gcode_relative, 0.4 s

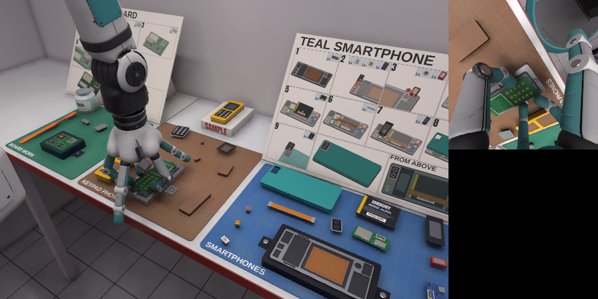R 409 -94 24, 1 1 -100, 27 96 1, 40, tips 0 -31 132, 102 -33 138, 15 22 132, -16 22 132, -107 -34 135. Camera -36 -399 472, 78 22 -58, 26 -96 -1

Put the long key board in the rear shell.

G91 G1 X0.6 Y0.4 Z-3.5 A0.0 B0.0 C0.0 S38.1
M100 (middle) -0.4 -1.0 -1.2
